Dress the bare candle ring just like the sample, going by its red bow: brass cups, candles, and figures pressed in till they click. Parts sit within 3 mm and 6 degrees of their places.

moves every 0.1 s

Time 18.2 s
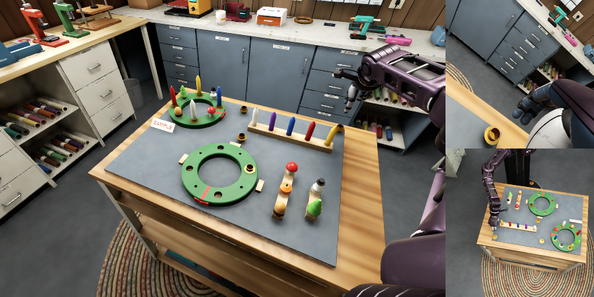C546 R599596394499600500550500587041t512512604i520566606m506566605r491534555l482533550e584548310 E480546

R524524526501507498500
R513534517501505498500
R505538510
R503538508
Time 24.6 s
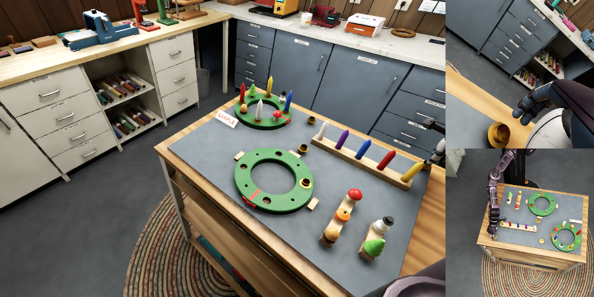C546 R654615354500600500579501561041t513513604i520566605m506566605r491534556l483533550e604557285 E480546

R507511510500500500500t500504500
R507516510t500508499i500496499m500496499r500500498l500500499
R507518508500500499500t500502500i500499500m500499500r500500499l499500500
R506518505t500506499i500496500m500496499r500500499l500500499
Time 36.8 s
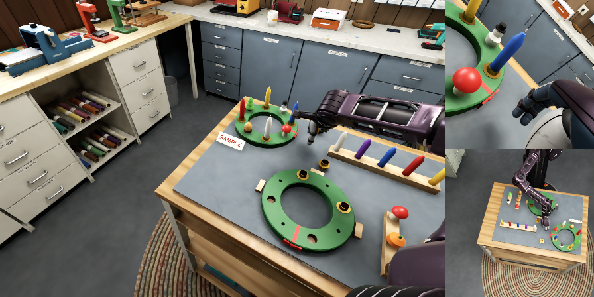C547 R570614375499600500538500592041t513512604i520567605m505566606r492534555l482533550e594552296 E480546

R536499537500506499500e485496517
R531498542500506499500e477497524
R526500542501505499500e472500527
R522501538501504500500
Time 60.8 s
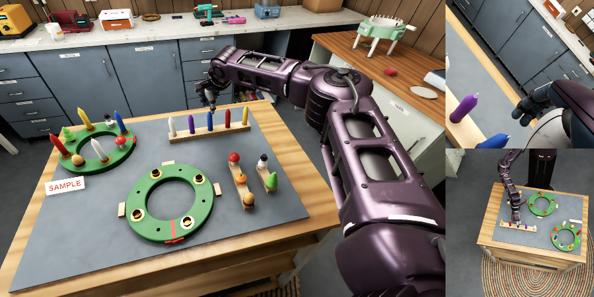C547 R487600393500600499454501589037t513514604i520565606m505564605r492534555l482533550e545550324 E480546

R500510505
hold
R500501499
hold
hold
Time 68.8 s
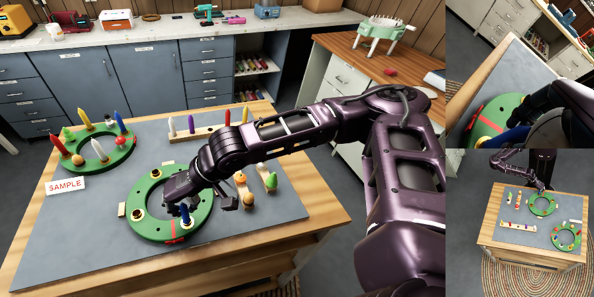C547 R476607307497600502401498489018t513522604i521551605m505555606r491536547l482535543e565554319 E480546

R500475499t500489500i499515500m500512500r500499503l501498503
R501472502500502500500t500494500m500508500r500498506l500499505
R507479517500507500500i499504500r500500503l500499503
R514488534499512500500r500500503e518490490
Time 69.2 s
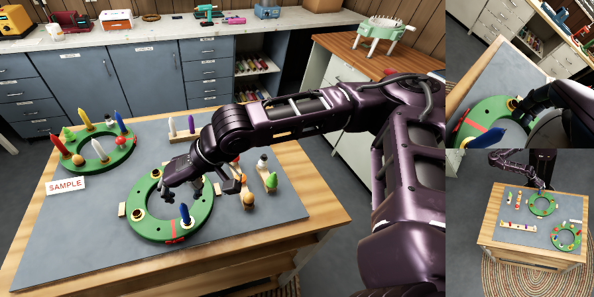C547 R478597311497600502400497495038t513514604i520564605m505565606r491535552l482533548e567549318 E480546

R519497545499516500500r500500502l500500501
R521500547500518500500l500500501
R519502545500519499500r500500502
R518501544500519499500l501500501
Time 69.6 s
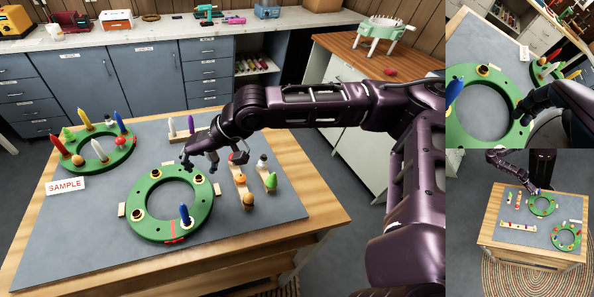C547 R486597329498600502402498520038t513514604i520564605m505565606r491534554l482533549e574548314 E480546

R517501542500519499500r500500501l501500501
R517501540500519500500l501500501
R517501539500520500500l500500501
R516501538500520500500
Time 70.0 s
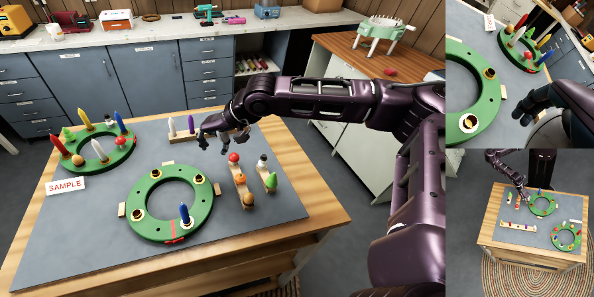C547 R493597346498600501411498545038t513514604i520564605m505565606r491534555l482533550e577549312 E480546

R516501538501519499500
R516501537501519499500e498496501
R516501537500519500500e496494502
R516501538500519500500e495497503
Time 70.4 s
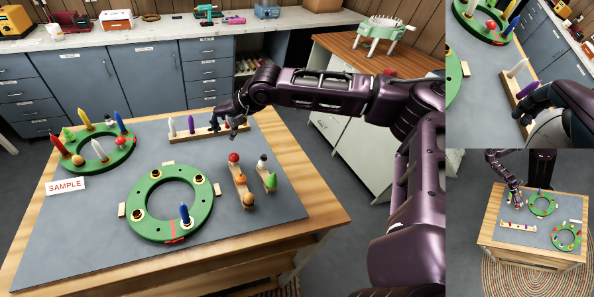C547 R500597361499600501425499567038t513514604i520564605m505565606r491534555l482533550e576548313 E480546

R516501539500519500500e492499505
R516501539501519499500
R517500540501520499500
R518501541500519500500
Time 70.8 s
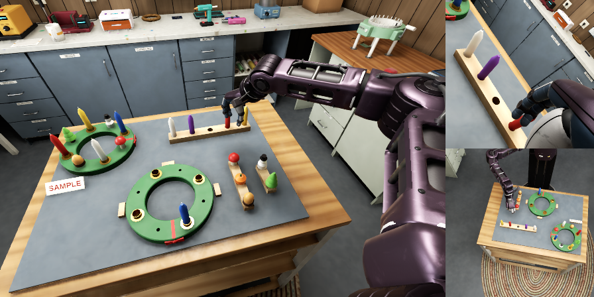C547 R507597377500600501446499584038t513514604i520564605m505565606r491534555l482533550e572548315 E480546

R519501545500519500500
R520501547500519500500
R519502546501517499500
R518503543501515499500
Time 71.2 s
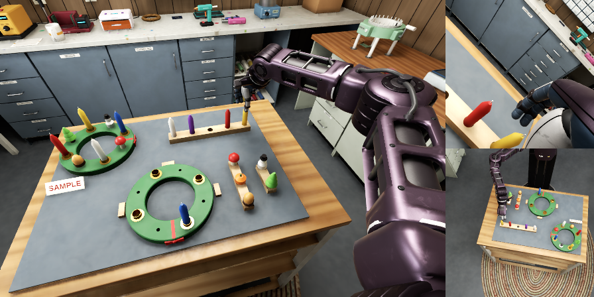C547 R515598396500600500468500595038t513514604i520564605m505565606r491534555l482533550e564550319 E480546

R512508529501510499500
R506512514
R502510504
R500505500501500500500
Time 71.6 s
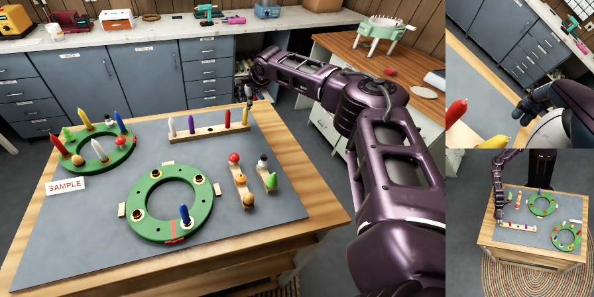C547 R518601402500600500474500597038t513514604i520564605m505565606r491534555l482533550e557553321 E480546

hold
hold
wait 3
R500499498
hold
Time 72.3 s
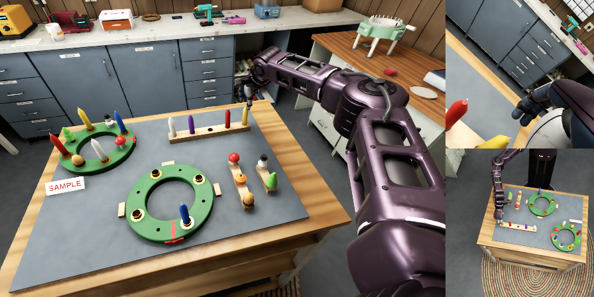C547 R518601402500600501474500597038t513514604i520564605m505565606r491534555l482533550e557553321 E480546

hold
hold
R499507498t500505500i500496500m500494499
R499514498
R499520498499500500500t500502500i500498500m500498500
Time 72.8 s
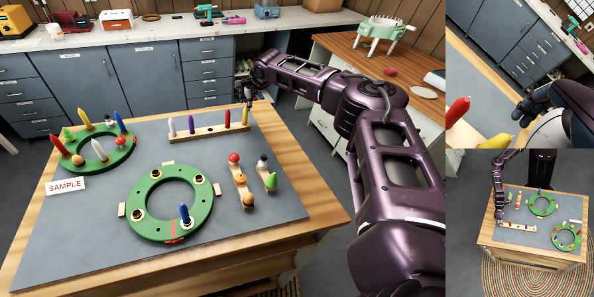C547 R518604402500600500474500597031t513517604i520561605m505561605r491534555l482533550e558554321 E480546

R499520499t500505499i500498500m500498500e496504502
R499519499t500499500i500501500m500501500e497504500
R499516499t500505499i500498500m500497499
R499510498t500510498i499495499m500495498r500500498l501500498
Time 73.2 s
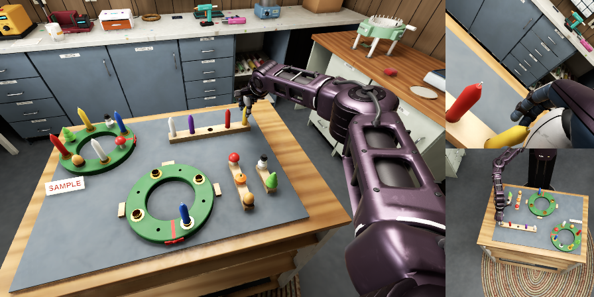C547 R518611402500600500474501597028t513519604i520561605m505560605r491534555l482533550e556556322 E480546

Rt501514497i499493499m500493498
Rt500500501i500499500m500500501r500499500l501500500
Rt499492502i501503501m500504502r500500501l500500501
Rt499489502
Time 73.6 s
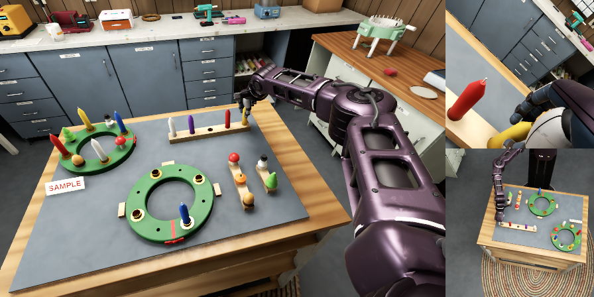C547 R517612402500600500474500597020t513525604i520557605m505557605r491534554l482533549e556557322 E480546

Rt499494501r500500501l500500501
Rt500505500i500495500m500495500
Ri500495500
Rt500507500i500495500m500495500
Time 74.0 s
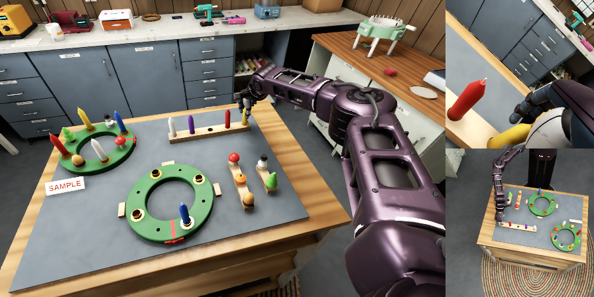C547 R517612402500600500474500597020t512523605i520555605m505556605r492534555l482533550e556557322 E480546

Rt500505500i500495500m500495500
Rt500504500i500495500m500495500
Rt500500499i500495500m500499500
Ri500494500
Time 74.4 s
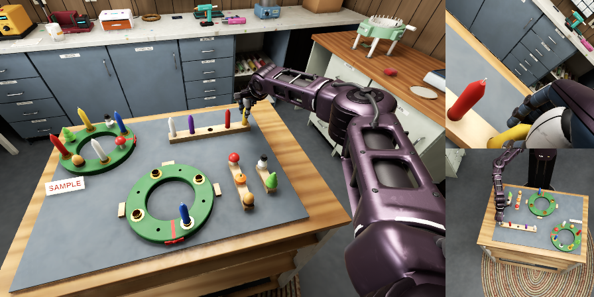C547 R517612402500600500474500597013t513526605i520550606m505553606r492534555l482533550e556557322 E480546

Rt500503499i500499499m500498499
Rt501509498i499498499m500495498r500500499l500500499
Rt501512497i499498498m500494498r500500497l500500498
R500495499t501512497i499496499l501500498
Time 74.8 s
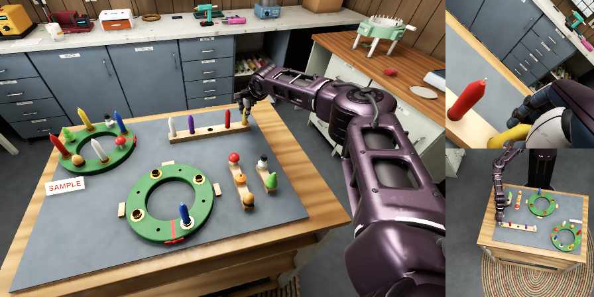C547 R517612402500600500474500597011t513527604i520550605m505552605r492534554l482533549e556557322 E480546

R500487499i499495498m500493497l501501498
R498476497r500500498l501501498
R496469493500499500500t501511497r500500498
R490471482500497500500r500500498l500500498
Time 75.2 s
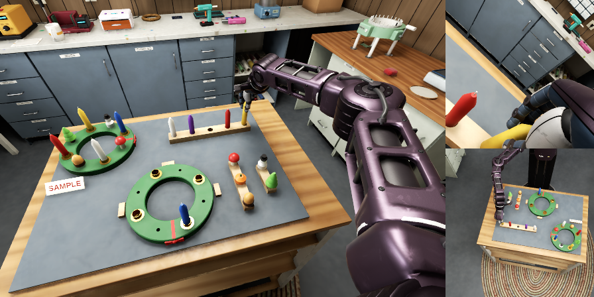C547 R517604401500600500474500596011t513527604i520549605m506552605r492534552l483533547e558553321 E480546

R481480466500494500500
R473491454500492500500t501512496r500500498l500500498
R470496448500491500500t501514496i499494498m499492497r500500498e518489492
R469499446500491500500t501515495l500501498
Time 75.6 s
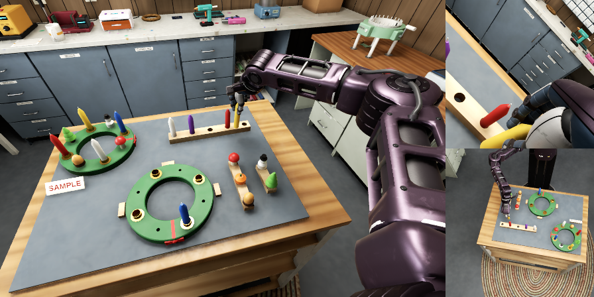C547 R508598386500600500465500593010t513527604i520549605m506552605r492534550l482533545e566549318 E480546

R469499446499490500500m499491496r500501498
R469499447499490500500i498493498
R469499447499490500500l500501499
R469500447499490500500
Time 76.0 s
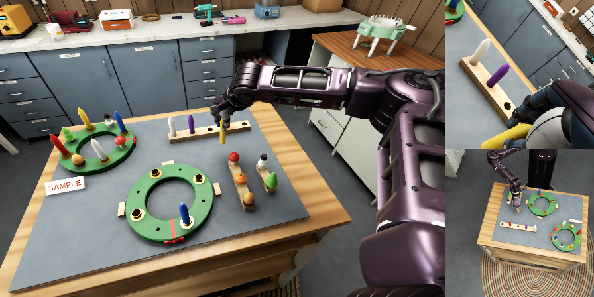C547 R498597368500600501454500589010t513528604i520549605m505552605r492535548l482534543e569547316 E480546

R469500447499491500500e495493502
R469500448499492500500r500501499
R470500450500493500500
R476504460500494500500
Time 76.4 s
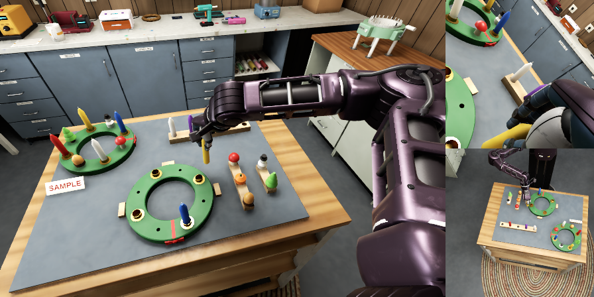C547 R485597345500600500443500582010t513528604i520549605m505552605r492535547l482535543e565545318 E480546

R486511475
R494513489
R498509496
hold
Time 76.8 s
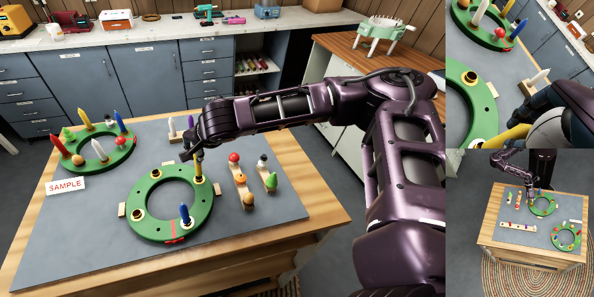C547 R481601339500600500441500580010t513528604i520549605m505552605r492535547l482535543e562547319 E480546

hold
R499504499
R498507499
R498509499
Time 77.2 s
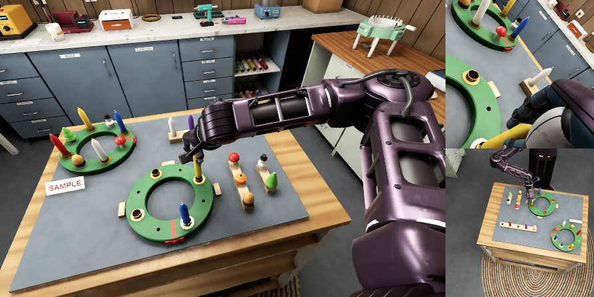C547 R480602339500600500441500580010t513528604i520549605m505552605r492535547l482535543e562548320 E480546

R498508499
R499507499
R499507498
R500508499
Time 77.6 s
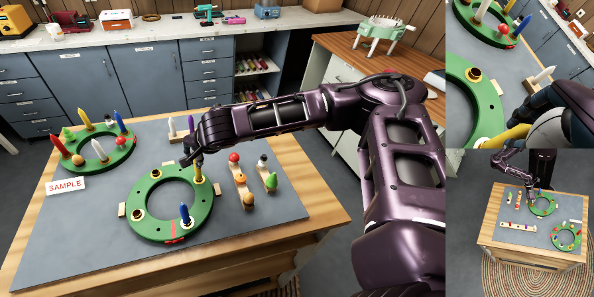C547 R480605339500600500441500580010t513528604i520549605m505552605r492535547l482535543e561550320 E480546

R499510499
R500511499
R499510498
Re500498500
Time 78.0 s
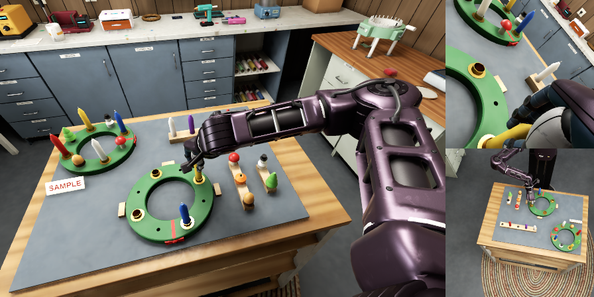C547 R480609339500600500441500580010t513528604i520549605m505552605r492535547l482535543e561552320 E480546

hold
hold
hold
Rt500511496i499495498m500493497
Rt500504499i500498499m500498499
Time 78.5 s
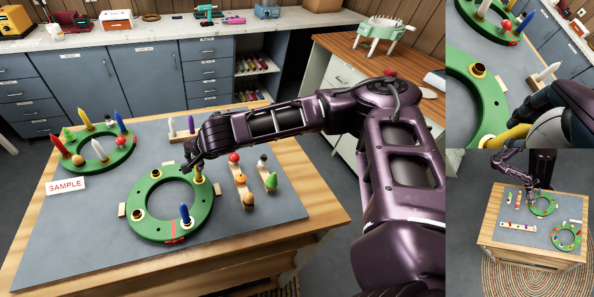C547 R480609339500600500441500580010t513528604i520549605m505552605r492535547l482535543e561551320 E480546

R499500500t500499500i500501500m500501500
R499498500t500497500i500504500m500503500
R499491499t500495500i500505500m500505500
R500483499t500487500i501516500m500514500r500500503l500499503
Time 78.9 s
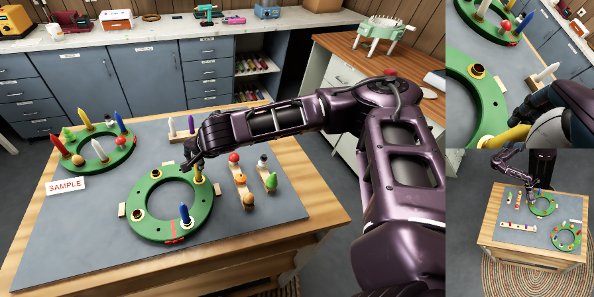C547 R480608339500600500441500581015t512525604i520551605m505554605r492535547l482535543e561551320 E480546

R500475499t500489500i500513500m500510500r500499503
R500472501500501500500t500493500i500509500r500499506l501498505
R504473513500504500500i499502500r500500504l500500503
R509478527500508500500r500500503l500500503
